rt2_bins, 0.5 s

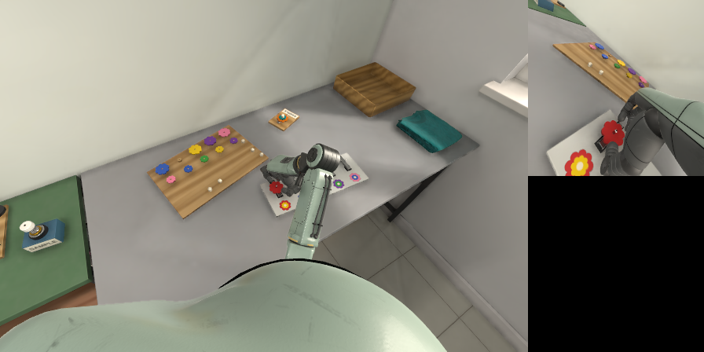R 546 179 27, -5 2 -100, 32 95 1, 29, tips 22 23 129, 22 90 131, 8 52 87, -13 49 78. Base. Head 24 54. Camera 97 30 741, 54 24 -81, 41 -91 0

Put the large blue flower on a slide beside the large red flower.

0 125 141 149 128 128 128 183 127 126 130 127 130 130 128 128 128 128 128 128 128 128 128 128 128
